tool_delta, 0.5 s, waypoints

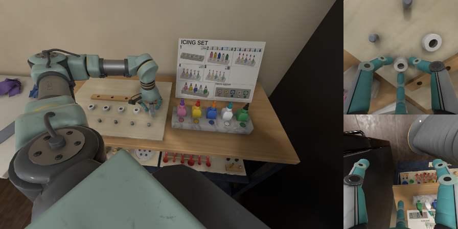R 395 281 -9, 0 100 0, -76 0 65, 142, tips 0 -82 147, 71 41 147, -71 41 147. L -99 511 474, 0 100 0, -96 0 28, 42, tips 0 28 147, 24 -14 147, -26 -15 146. Base. Head 41 49. Camera 1403, 0 75 66, 100 0 0

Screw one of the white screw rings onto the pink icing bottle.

R500500500 L500500506500500500474t500491500i492505500m507504500 B500500500 E499500
